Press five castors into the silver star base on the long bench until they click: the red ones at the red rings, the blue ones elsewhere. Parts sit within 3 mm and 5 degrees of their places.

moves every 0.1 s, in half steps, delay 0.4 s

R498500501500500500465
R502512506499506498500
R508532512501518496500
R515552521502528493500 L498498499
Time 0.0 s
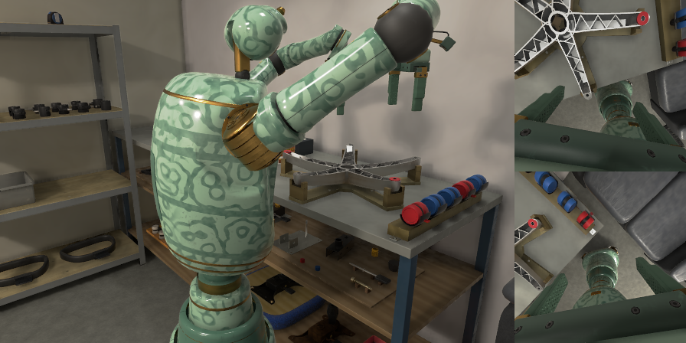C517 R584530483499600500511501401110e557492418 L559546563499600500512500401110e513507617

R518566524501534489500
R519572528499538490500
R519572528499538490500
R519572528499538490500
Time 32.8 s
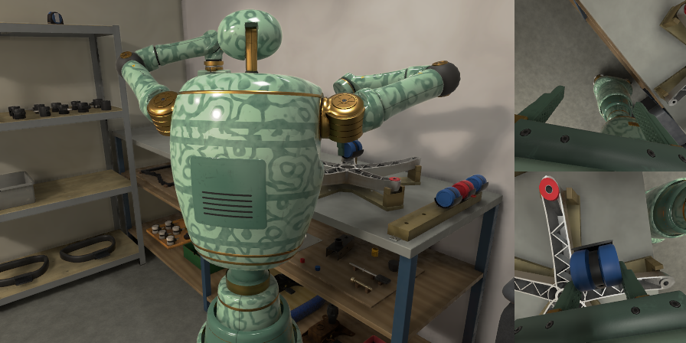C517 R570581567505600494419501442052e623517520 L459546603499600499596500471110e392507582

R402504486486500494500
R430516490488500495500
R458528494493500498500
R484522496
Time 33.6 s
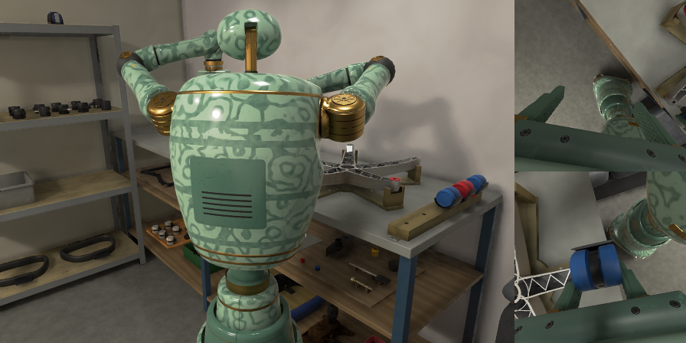C517 R534584564517596476419500442052e592514557 L459546603500600499596500471110e392507582

R500504500494500495500
R501510502489500491500
R499514502491500492500
R499514502497500497500
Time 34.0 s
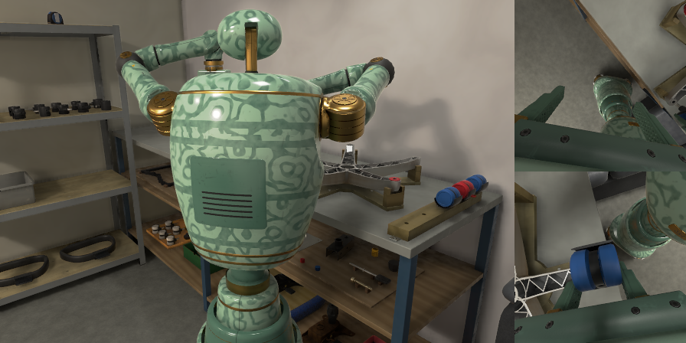C517 R534584564517595476419500442052e591515558 L459546603500600499596500471110e392507582

R500514500
R501514498
R499510498
hold
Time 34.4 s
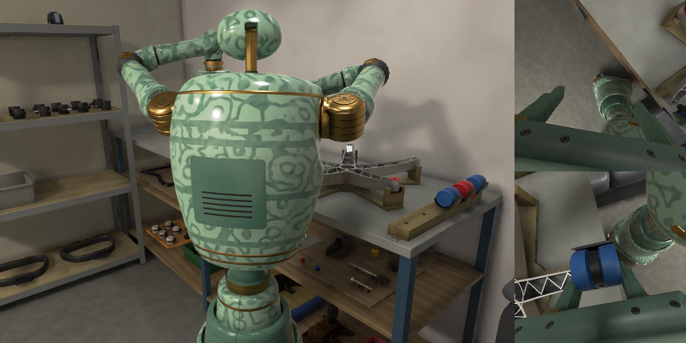C517 R534586565521593471419500442052e588515560 L459546603500600499596500471110e392507582

hold
hold
R500512500
R500526500
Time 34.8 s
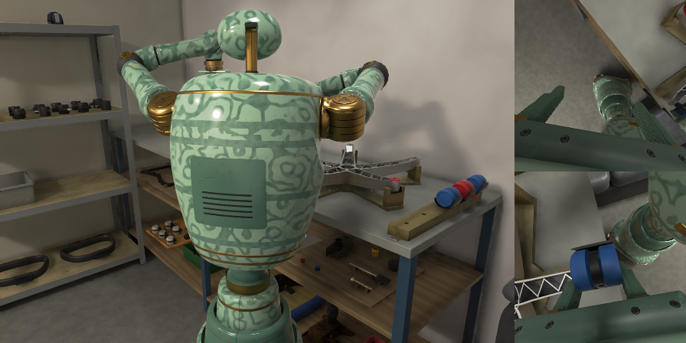C517 R534589564521593471419500442052e588517561 L459546603500600499596500471110e392507582

R501530498
R501524496
R501522496
R503528495
R503528495
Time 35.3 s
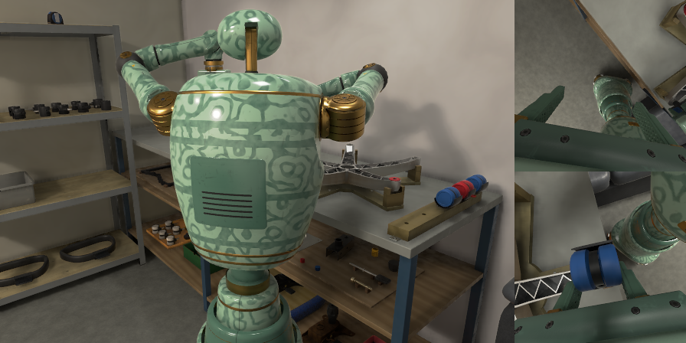C517 R534593565521593471419500442052e588519561 L459546603500600499596500471110e392507582

hold
hold
R501516496
R499504498
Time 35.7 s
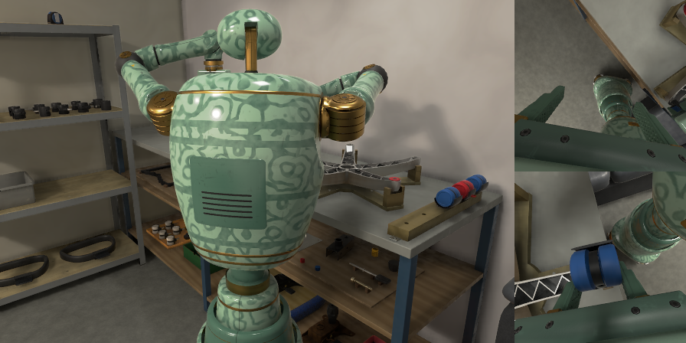C517 R534593564520594472419500442053e588520562 L459546602500600499596500471110e392507582

R499498498
R498494501
R498492501
hold
hold
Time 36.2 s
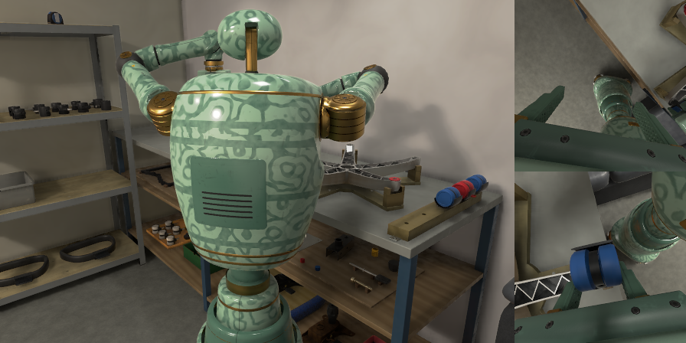C517 R534593564521594472419500442052e588520561 L459546603500600499596500471110e392507582

R499494498498498499523
hold
hold
hold
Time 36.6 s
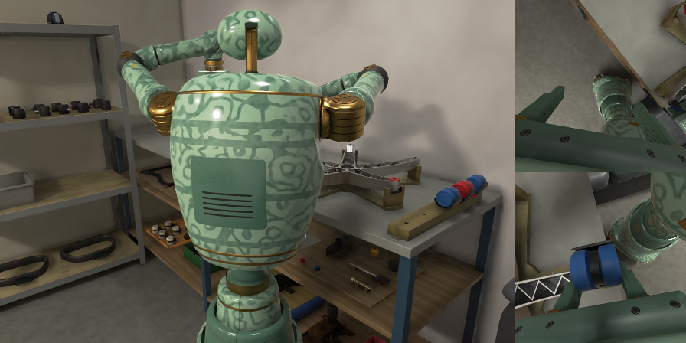C517 R534593565520594471418500442052e588520561 L459546603500600499596500471110e392507582

R502486499
R502458499
R502430499
R504414499
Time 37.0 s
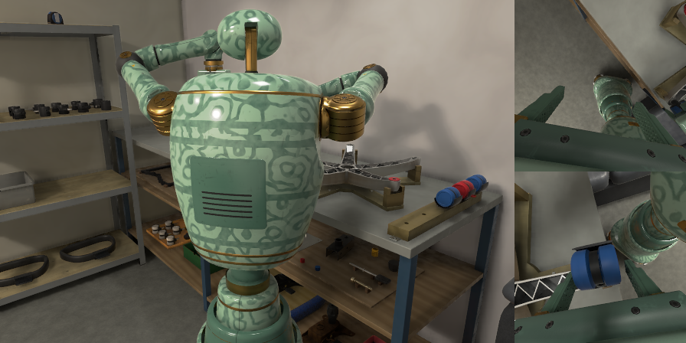C517 R534592565521593471419500442075e588520561 L459546603500600499596500471110e392507582

R521424500
R542448502502500499500
R570474504
R593490503502498499500
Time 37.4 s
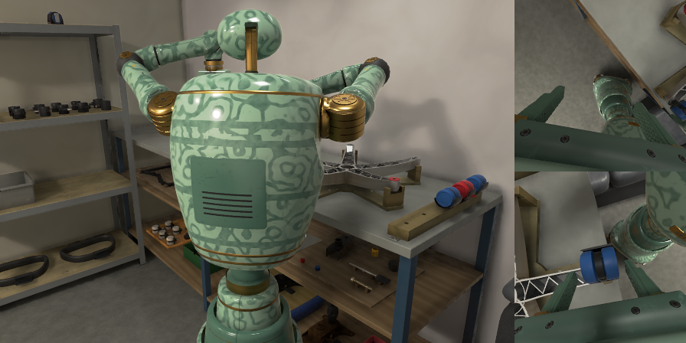C517 R534582565521593471419500441075e588515560 L459546603500600499596500471110e392507582

R607498501
R611502495502498501500
R612506489
R610510483502498499500
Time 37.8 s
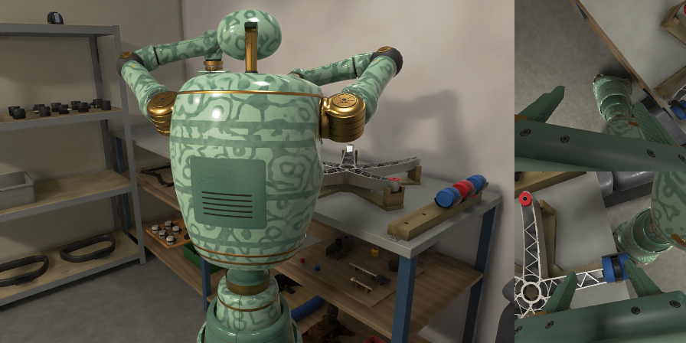C517 R544573565520594472419500441075e595507552 L459546603500600499596500471110e392507582

R608514478502498499500
R606516472502498499500
R607518466502498499500
R605518460502498499500e548542404
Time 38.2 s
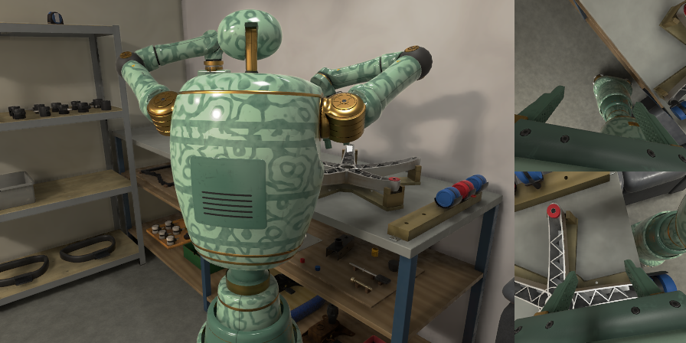C517 R567574563519594473420499441075e610507537 L459546603500600499596500471110e392507582

R602518457502498499500e546562403
R601518455502498499500e537574403
R601518453e528572400
R599518449502500499500e515572404
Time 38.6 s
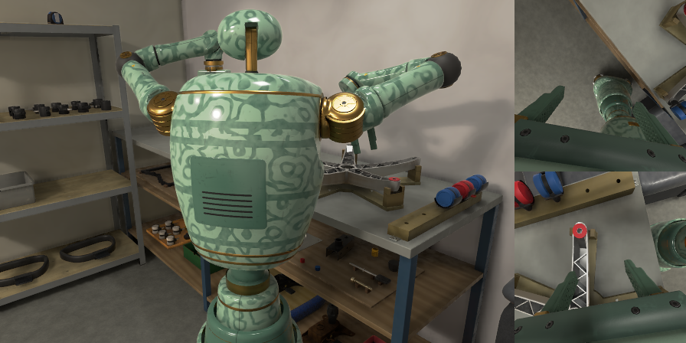C517 R588577557518595475420499440075e621511518 L459546603500600499596500471110e392507582

R599516447e505572406
R596518446502498499500e497572413
R594518444e491560421 Le499498498
R592520445e487544429
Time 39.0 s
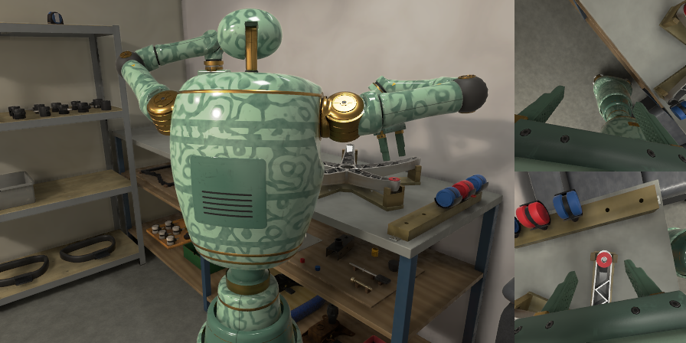C517 R609581548517596477421499439075e629525497 L459546603500600499596500471110e392507582

R579524451499498498500e487524443
R557528466e490512459
R533526479e495500476
hold
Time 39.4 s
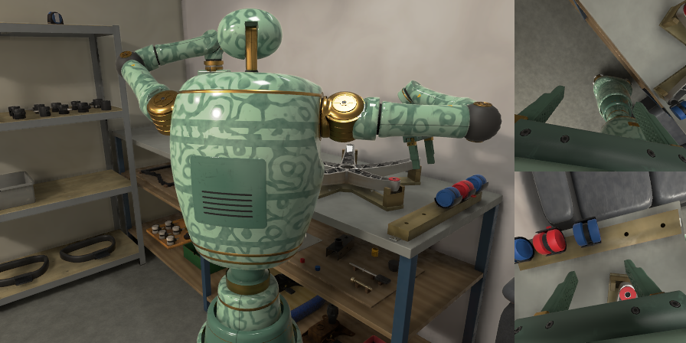C517 R628585537515597480422499438075e628540479 L459546603500600499596500471110e392507582

hold
R500498500
hold
R500514500
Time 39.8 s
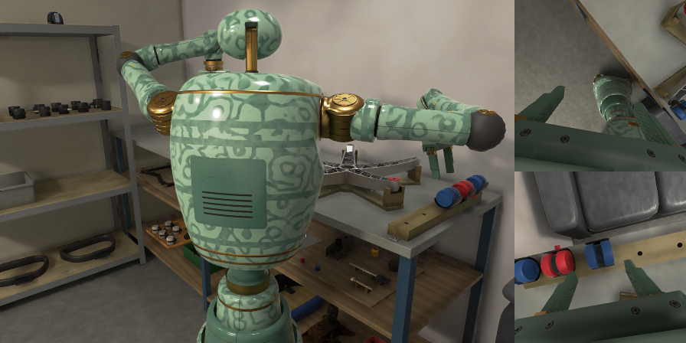C517 R638590530516597480422500437075e626543470 L459546603500600499596500471110e392507582

R500540500
R501564498
R504578493
R505574490502498501500
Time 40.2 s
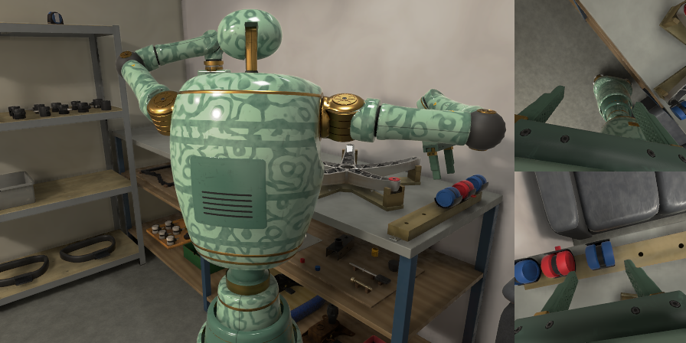C517 R638590530516597480422500437075e626543470 L459546603500600499596500471110e392507582

R504554493
R503534495
R501520498500500500500
R501512498
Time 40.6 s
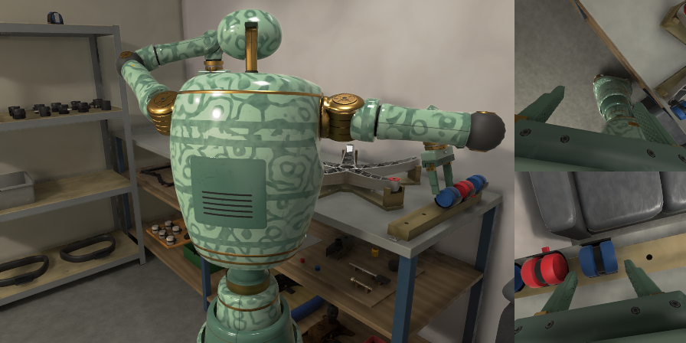C517 R639604529516596479422500437075e626543470 L459546603500600499596500471110e392507582

hold
hold
hold
R500498500500500500460
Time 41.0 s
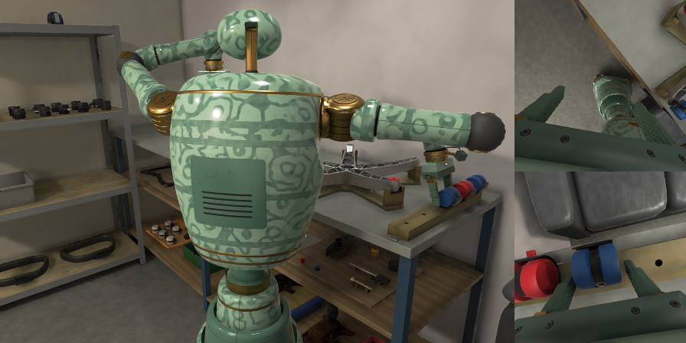C517 R639611529516597480422500437075e626544469 L459546603500600499596500471110e392507582

R500498500500500500460
R500498500500500500460
R500498500500500500490
R500498500500500500490
R500498500500500500490
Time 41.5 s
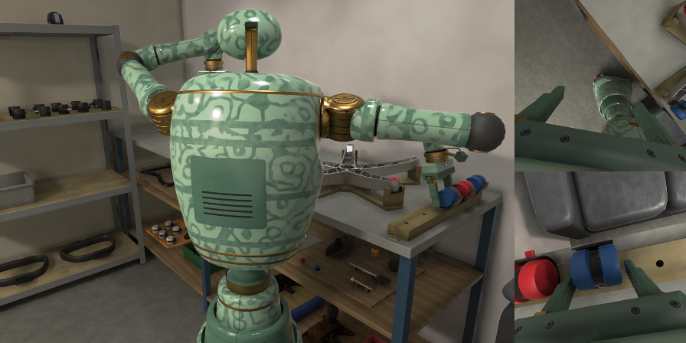C517 R639611528516597480422500437073e626544469 L459546603500600499596500471110e392507582

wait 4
R500480500
R500458500
R500428500
R499410504501498498500
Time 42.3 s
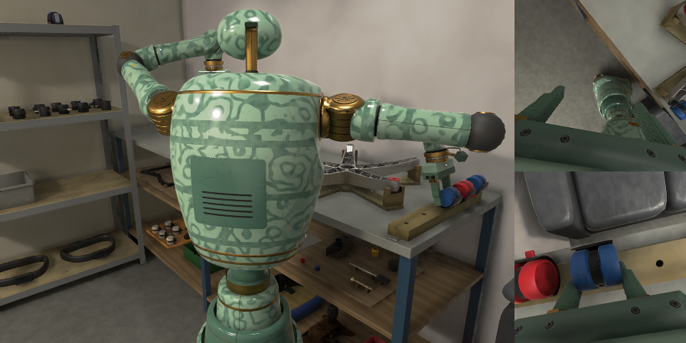C517 R639611529516597480422499437052e626544469 L459546603500600499596500471110e392507582

R501414516499488498500
R504432534498478499500
R509458558498470499500
R511476576498464499500
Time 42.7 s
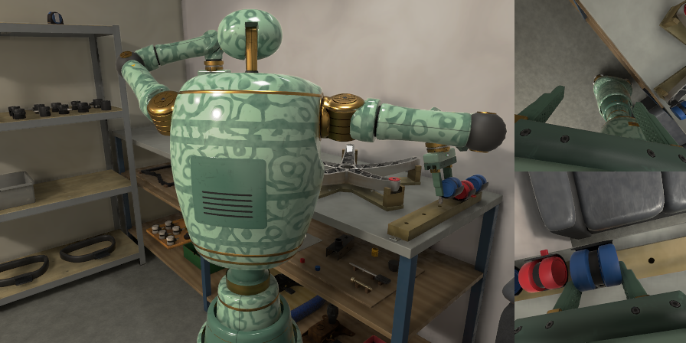C517 R639601529516597481423500437052e625543468 L459546603500600499596500471110e392507582

R511486584500462500500
R513488584500460500500
R512488582499460498500
R513486584501460498500
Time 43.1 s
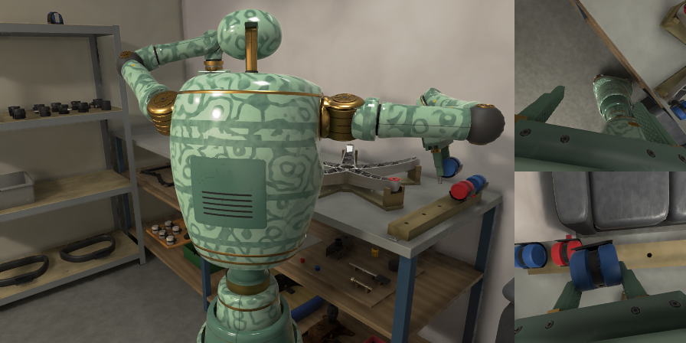C517 R641589537520596483434500425052e627540473 L459546603500600499596500471110e392507582

R511486584501462498500
R511488584499462498500e499480565
R511488584499462498500
R513486584501462498500
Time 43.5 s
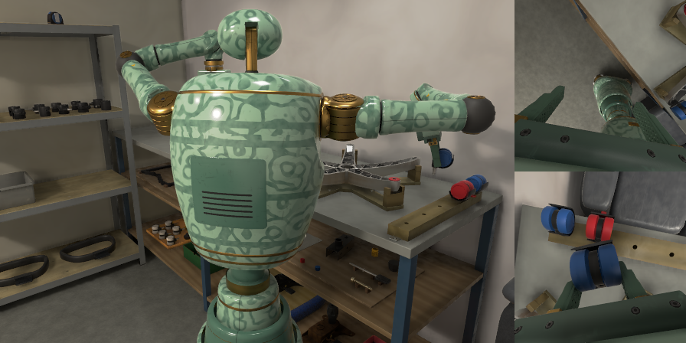C517 R644587555524596488458499409052e630537488 L459546603499600499596500471110e392507582

R511488584501460498500
R511488584502460499500
R511486584502462499500
R511486584501462498500
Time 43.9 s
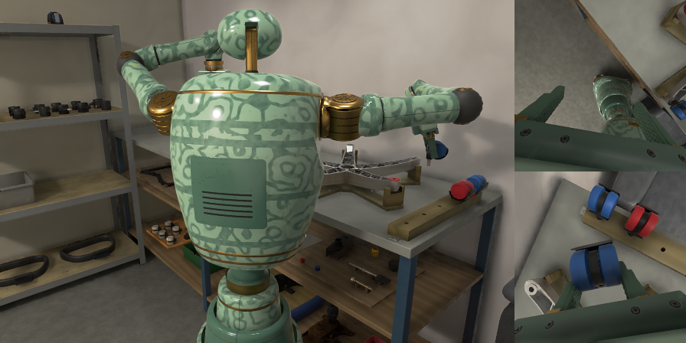C517 R647584572527596495484499401052e630533502 L459546603499600499596500471110e392507582

R511486584501460498500
R512488582501460498500
R512492580501462498500
R511498576501466498500
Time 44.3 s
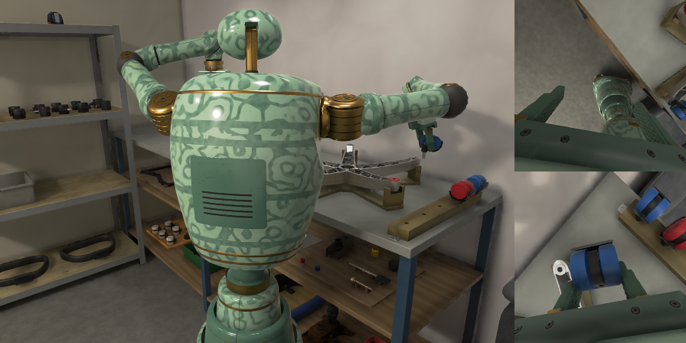C517 R649582590527596503512500401052e627531515 L459546603499600499596500471110e392507582

R507510558501474498500
R506522534501482498500
R504518513
hold
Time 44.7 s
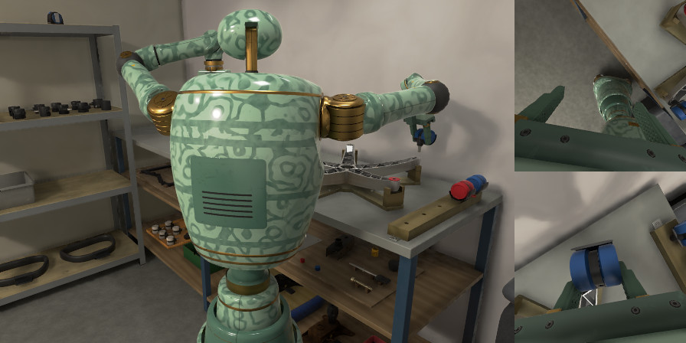C517 R652581607526596511539500408052e621530529 L459546603499600499596500471110e392507582

hold
R499496498500500500500
hold
hold
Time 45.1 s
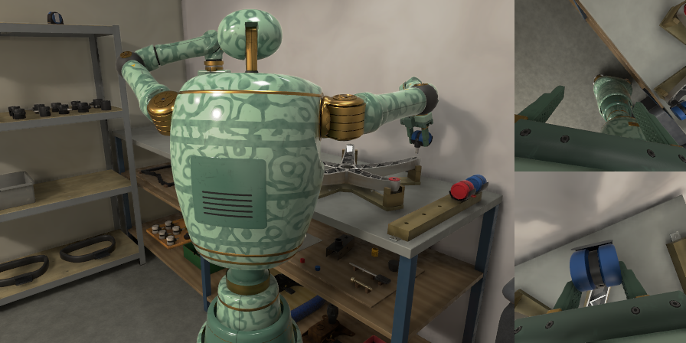C517 R653584614526596514549500413052e617533537 L459546603499600499596500471110e392507582

R496504493
R490510488
R493514490
R497514497
R500516500
R500514500
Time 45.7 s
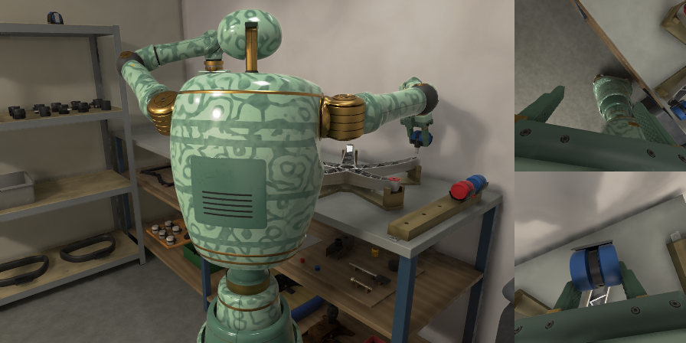C517 R652584614526596514549500413052e617533537 L459546603500600499596500471110e392507582

R499508498
hold
hold
hold
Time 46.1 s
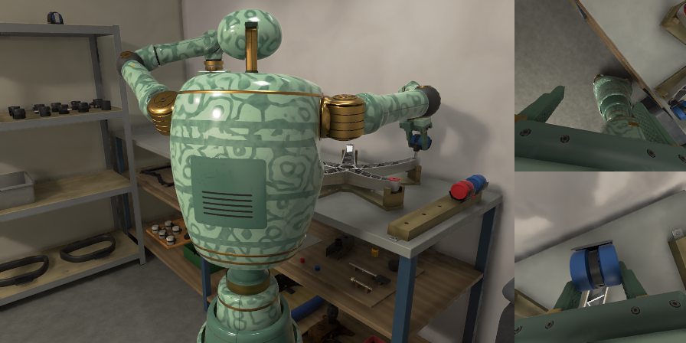C517 R652588613526596514549500413052e618534535 L459546603500600499596500471110e392507582

R501512498
R501526498
R502530499
R502524501
R502526501
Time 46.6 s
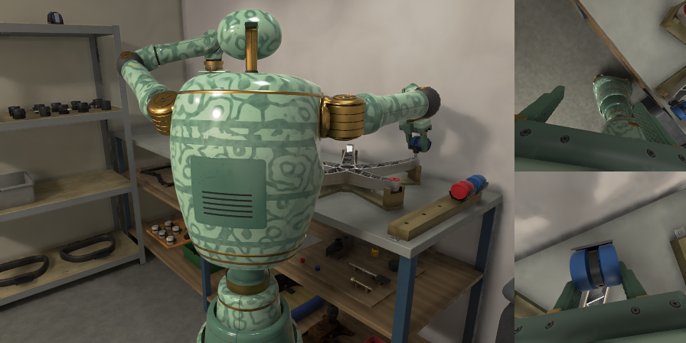C517 R652589613526596514549500413052e618535535 L459546603500600499596500471110e392507582

R504530501
R504532501498498501500
hold
hold
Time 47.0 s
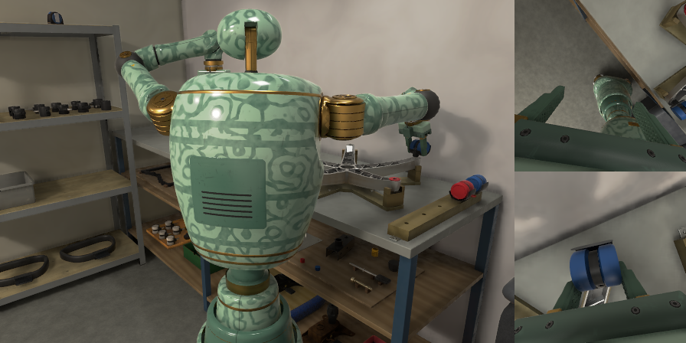C517 R652593613526595515548500413052e618537536 L459546602500600499596500471110e392507582

R504518499
R502506499
R499498498
R499494498
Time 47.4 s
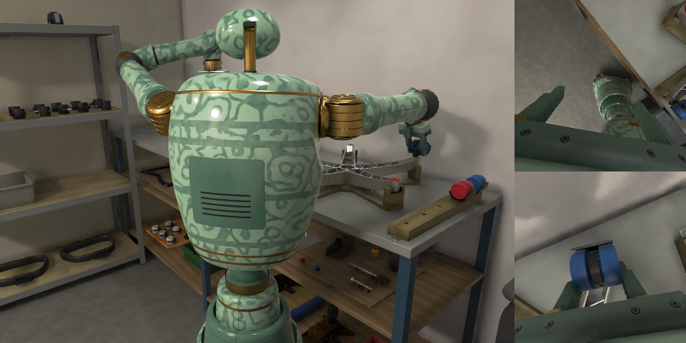C517 R652593613526595515549501413052e618537536 L458546602500600499596500471110e392507582

R499494498
hold
hold
R499496498
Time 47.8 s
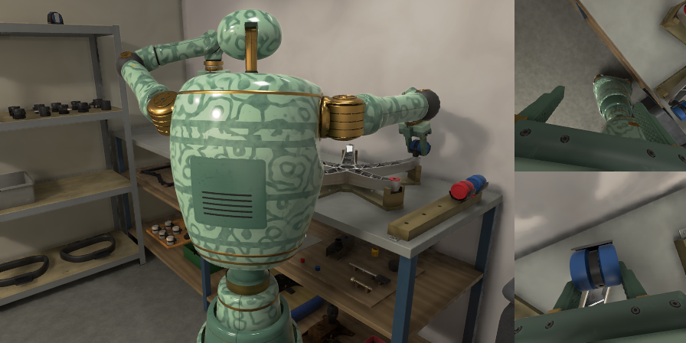C517 R652593613525596515549500413052e619537535 L459546603500600499596500471110e392507582

hold
hold
R500492500
R500490500
R500490500
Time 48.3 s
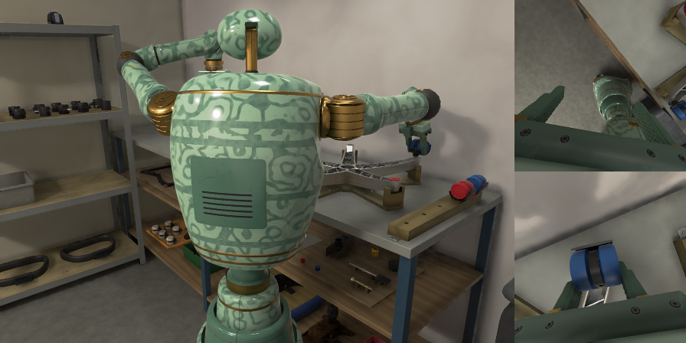C517 R652592613526596514549500413052e619536535 L459546603500600499596500471110e392507582

hold
hold
hold
R499506498
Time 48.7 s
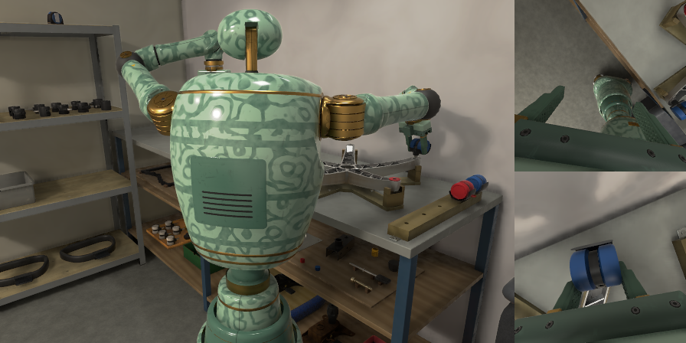C517 R652591613525596514549500413052e619536535 L459546603500600499596500471110e392507582

R499512498
R502520499
R502522501
R504526499
R504532501
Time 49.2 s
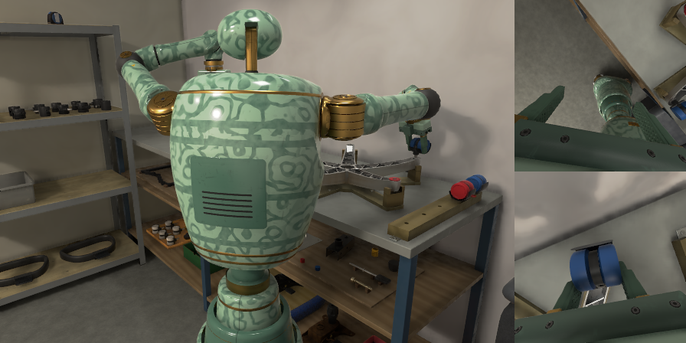C517 R652591613526596514549500413052e619536535 L459546603500600499596500471110e392507582

R504534501
hold
hold
R504520499
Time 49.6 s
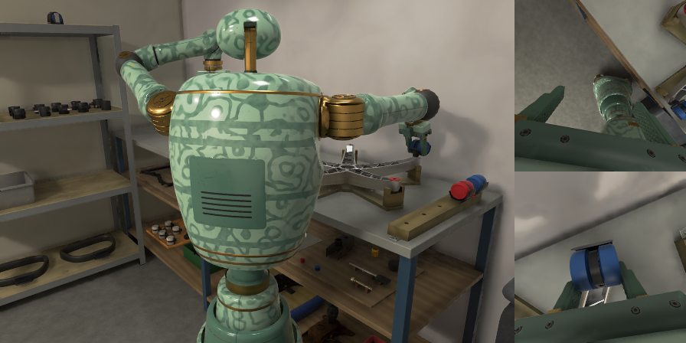C517 R652593613526595516549501413052e618537535 L458546602500600499596500471110e392507582

R501506498
R501498498
R499494498
hold
R499494498
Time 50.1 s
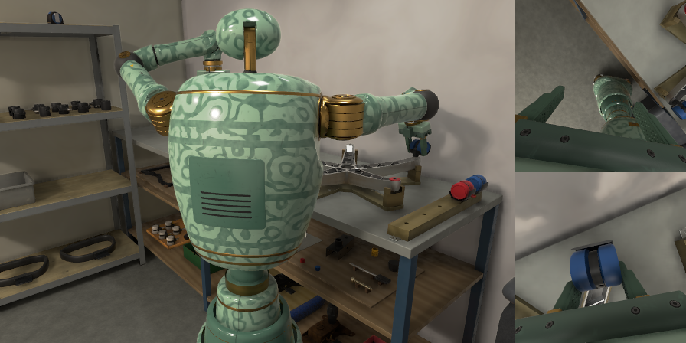C517 R652593613526595515549501413052e618537536 L458546602500600499596500471110e392507582

hold
hold
R499492498
R499488498
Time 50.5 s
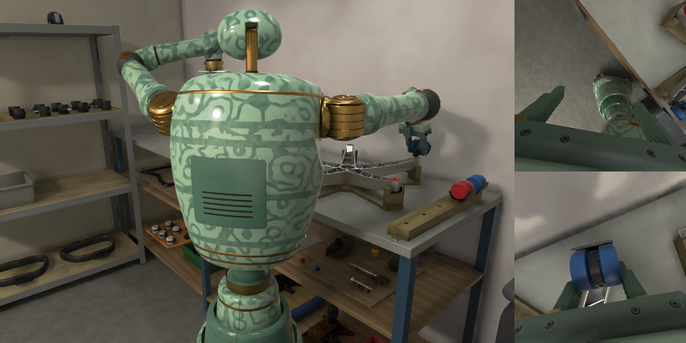C517 R652593613526596514549500413052e619536535 L459546603500600499596500471110e392507582

R500490500
hold
hold
R499498498
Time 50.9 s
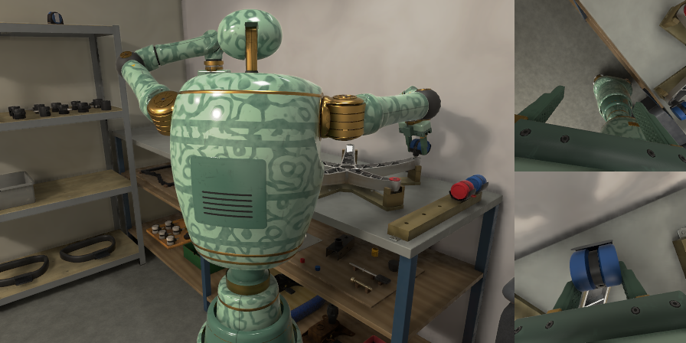C517 R652592613526596515549500413052e619536535 L459546603500600499596500471110e392507582

hold
hold
R500504500
R500512500
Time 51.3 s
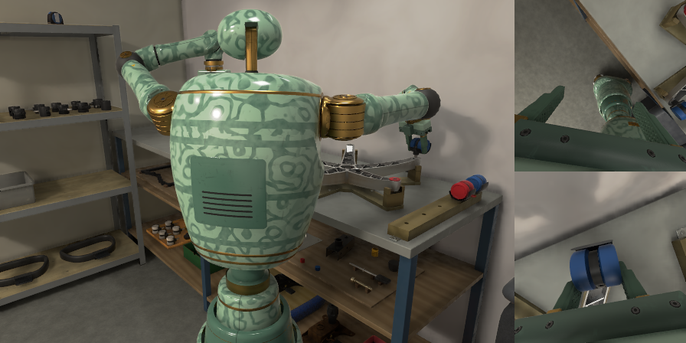C517 R652591613525596514549500413052e618536535 L459546603500600499596500471110e392507582

R502522499
R502526499
R504530499
R504538501
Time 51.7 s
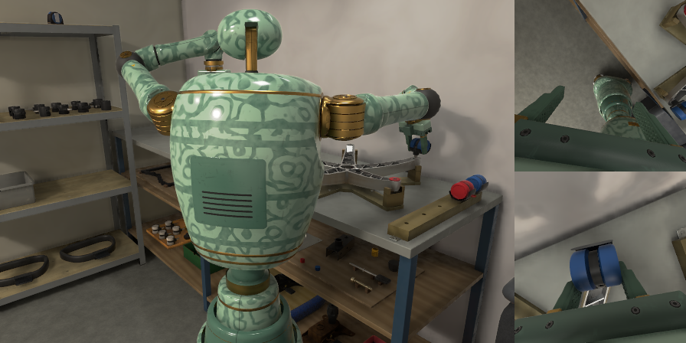C517 R652592613526596514549500413052e619536535 L459546603500600499596500471110e392507582

R504540501
hold
hold
R504522499
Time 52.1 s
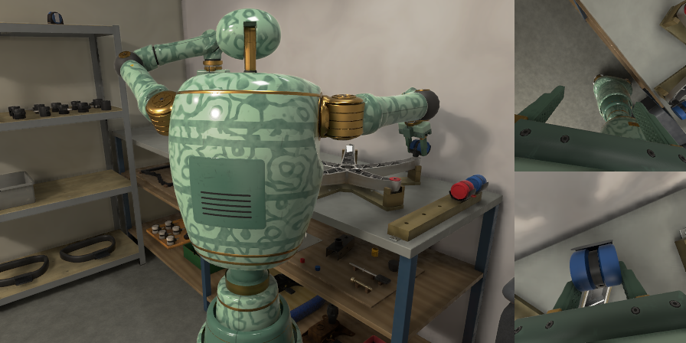C517 R652593613526595516549501413052e618537535 L458546602500600499596500471110e392507582

R501506498
R501500498
R499494498
R499494496
R499494498
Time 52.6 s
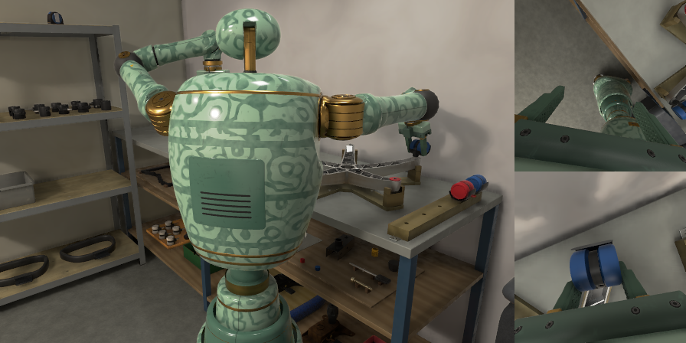C517 R652593613526595516549501413052e618537536 L458546602500600499596500471110e392507582

hold
hold
R499492498
R500488500
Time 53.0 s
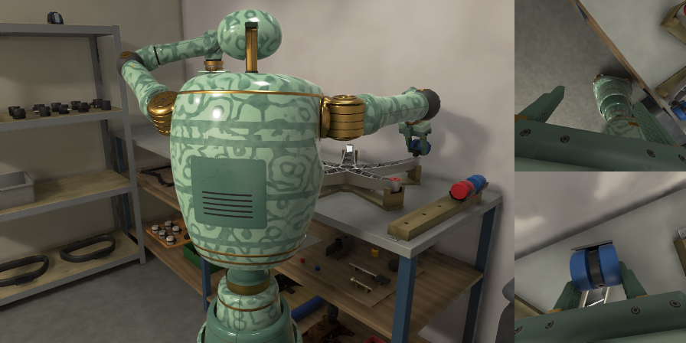C517 R652592613526596515549500413052e619536535 L459546603500600499596500471110e392507582

R500490500
hold
R499498498
hold
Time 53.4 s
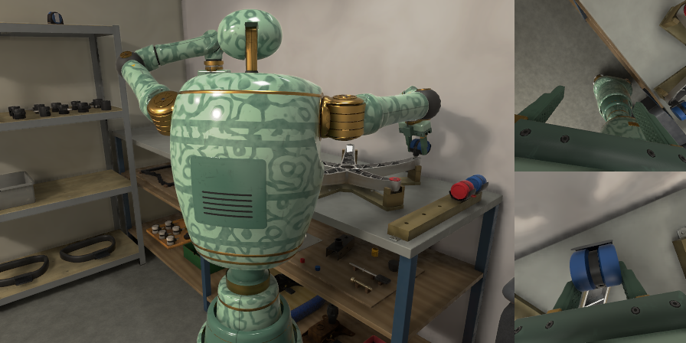C517 R652592613526596515549500413052e619536535 L459546603500600499596500471110e392507582

R499496498
R499482498
R502468499
R504462501
R505466503
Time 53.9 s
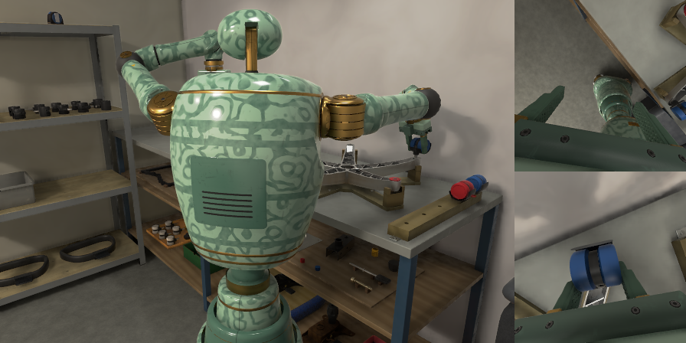C517 R652591613526596515549500413052e619536535 L459546603500600499596500471110e392507582

R502480501
R500490500
hold
hold
